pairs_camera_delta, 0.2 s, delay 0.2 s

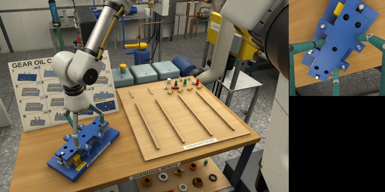R -221 153 761, 0 83 56, 87 28 -41, 88, tips 0 -39 199, 51 26 200, -50 26 200. Base. Camera 1483, 1 -83 -56

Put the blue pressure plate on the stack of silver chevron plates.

position x=+0 y=+1 z=-1 grip=+1 thumb thumb_x=+0 thumb_y=-1 thumb_z=+0 index index_x=+1 index_y=+0 index_z=+0 middle middle_x=-1 middle_y=+0 middle_z=+0 | base forward=+0 left=+0 turn_left=+0.0
